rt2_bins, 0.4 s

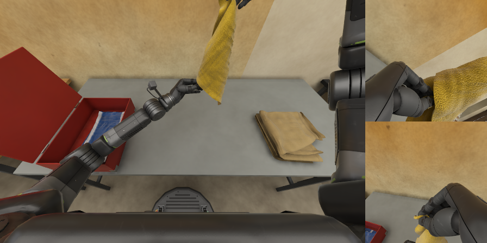R 539 -125 546, 0 71 -71, 100 0 0, 0, tips 16 44 124, 22 55 127, 2 53 125, -13 47 122, -28 49 109. L 517 -76 284, 0 -98 17, -100 0 0, 0, tips 15 -41 124, 21 -50 126, 4 -49 126, -13 -47 122, -28 -49 109. Base. Head 0 52. Camera 80 -1 599, 60 0 -80, 0 -100 0

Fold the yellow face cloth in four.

0 128 128 128 128 128 128 255 128 128 128 128 128 128 128 128 128 128 128 128 128 128 128 128 128 128 128 128 128 255 128 128 128 128 128 128 128 128 128 128 128 128 128 128 128 128 128 128 128 128
